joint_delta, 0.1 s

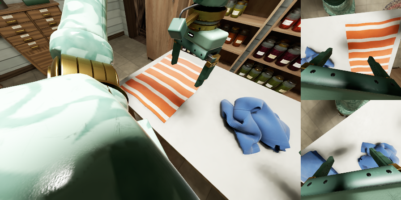R joints 133 32 -103 109 -98 104 -140, 462 -117 188, 0 0 -100, 0 100 0, 110. L joints 162 57 -123 130 156 -105 96, 372 244 216, 0 0 -100, 0 100 0, 110. Torso joints 216. Base. Head 63 54. Camera 154 63 419, 26 52 -81, 89 -45 0

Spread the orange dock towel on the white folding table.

R501497500500500501502500 L501504499501500499499500 B495539528 E499500
